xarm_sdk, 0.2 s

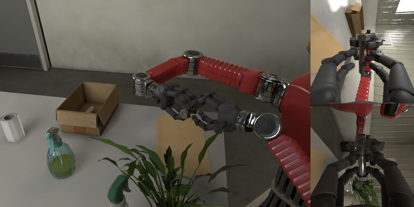R 480 -278 194, -21 98 -4, -2 3 100, 14, tips 18 -15 146, 18 15 146, -18 15 146, -18 -15 146. L 459 -264 195, 19 -97 -18, 2 -18 98, 37, tips 18 26 146, 18 -26 147, -18 -26 147, -18 26 147. Camera 962 232 642, -47 -71 -53, -83 56 -1
right.set_servo_cartesian([480.4, -278.4, 193.7, 92.0, 0.8, -168.1])
right.set_gripper_position(94)
right.move_thumb(18.4, -15.4, 145.9)
right.move_index(18.4, 14.5, 145.5)
right.move_middle(-18.4, 14.7, 145.7)
right.move_ring(-18.4, -15.2, 146.1)
left.set_servo_cartesian([458.8, -264.0, 195.0, 100.3, -1.0, 10.9])
left.set_gripper_position(248)
left.move_thumb(18.4, 26.4, 146.5)
left.move_index(18.4, -26.4, 146.6)
left.move_middle(-18.4, -26.4, 146.6)
left.move_ring(-18.4, 26.4, 146.6)

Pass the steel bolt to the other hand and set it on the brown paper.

right.set_servo_cartesian([480.3, -278.2, 194.8, 92.0, 0.8, -168.1])
right.set_gripper_position(3)
right.move_thumb(18.4, -1.2, 140.1)
right.move_index(18.4, -5.8, 136.2)
right.move_middle(-18.4, -6.3, 136.1)
right.move_ring(-18.4, 6.0, 136.4)
left.set_servo_cartesian([460.7, -272.1, 194.1, 100.3, -1.1, 11.0])
left.set_gripper_position(197)
left.move_thumb(18.4, 21.4, 146.5)
left.move_index(18.4, -21.4, 146.6)
left.move_middle(-18.4, -21.4, 146.6)
left.move_ring(-18.4, 21.4, 146.6)
